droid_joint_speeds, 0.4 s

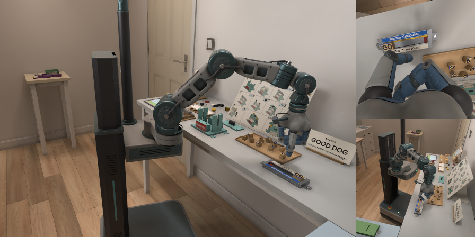R joints 88 -63 37 71 1 72 -76, 491 -365 85, 0 0 -100, 64 77 0, 26, tips 0 -22 157, -23 0 94, 0 22 158, 16 0 122. Torso joints 499. Base. Camera -178 -1048 528, 28 89 -36, 96 -29 2

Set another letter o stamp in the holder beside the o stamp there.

[-0.07, -0.25, -0.11, 0.17, -0.05, -0.06, -0.83, 0.84, 0.000, 0.000, 0.000, 0.000, 0.000, 0.000, 0.000, 0.000, 0.000, 0.000, 0.000, 0.000, 0.000, 0.000, 0.000, 0.000]
